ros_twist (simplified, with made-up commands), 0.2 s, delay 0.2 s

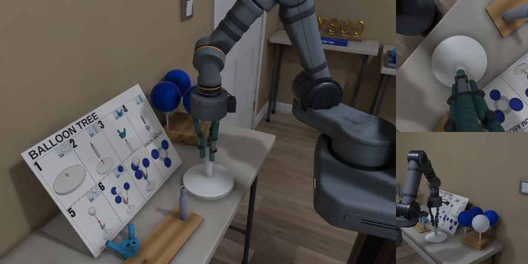R 451 3 892, 0 0 -100, 20 98 0, 21. Base. Camera 247 729 1440, 26 -81 -53, -95 -30 -1

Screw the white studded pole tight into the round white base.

twist: {linear: {x: 0.000, y: 0.000, z: 0.000}, angular: {x: 0.00, y: 0.00, z: -1.96}}
gripper: {position: 0.013}
cmd_vel: {linear: {x: 0.000, y: 0.000}, angular: {z: 0.00}}
